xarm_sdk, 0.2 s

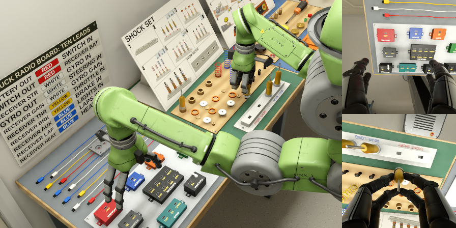R 469 -221 83, 1 0 -100, -19 98 0, 14, tips 19 -15 146, 18 15 146, -18 6 143, -18 -6 143. L 472 311 151, 0 0 -100, 0 -100 0, 126, tips 18 74 147, 18 -74 147, -18 -74 147, -18 74 147. Base. Camera 3 664 910, 49 -54 -69, -79 -61 -8
right.set_servo_cartesian([468.8, -221.3, 82.7, -180.0, 0.8, -169.0])
right.set_gripper_position(96)
right.move_thumb(18.8, -15.0, 146.1)
right.move_index(18.4, 15.3, 146.0)
right.move_middle(-18.4, 5.9, 142.9)
right.move_ring(-18.4, -6.3, 142.7)
left.set_servo_cartesian([472.2, 310.8, 151.5, 179.9, 0.0, 0.0])
left.set_gripper_position(850)
left.move_thumb(18.4, 74.0, 146.6)
left.move_index(18.4, -74.1, 146.5)
left.move_middle(-18.4, -74.1, 146.5)
left.move_ring(-18.4, 74.1, 146.5)
base.move(0.0, 0.0, 0.0)

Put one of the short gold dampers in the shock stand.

right.set_servo_cartesian([430.6, -227.8, 77.0, -180.0, 0.1, -168.9])
right.set_gripper_position(0)
right.move_thumb(18.7, -3.9, 141.8)
right.move_index(18.4, -1.0, 139.2)
right.move_middle(-18.4, -0.4, 140.0)
right.move_ring(-18.4, 0.0, 139.8)
left.set_servo_cartesian([471.8, 310.8, 151.7, 179.9, 0.0, 0.0])
base.move(0.1, 0.1, 0.0)
